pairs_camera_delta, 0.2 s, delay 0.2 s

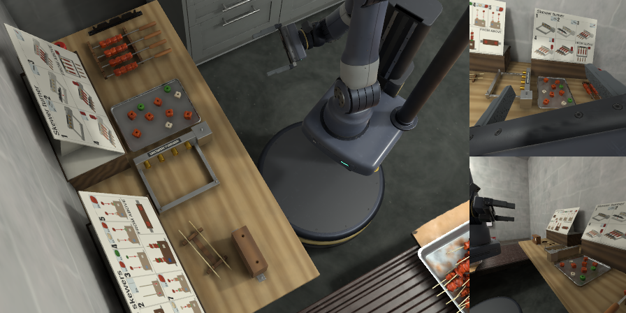R 87 -311 1562, -93 36 -5, -36 -93 -8, 110. Base. Camera 1621, 2 -39 -92

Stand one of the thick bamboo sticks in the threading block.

position x=-8 y=+59 z=-11 rotation rx=+7.3 ry=+2.7 rz=-14.5 grip=-40 | base forward=+0 left=+0 turn_left=+0.0
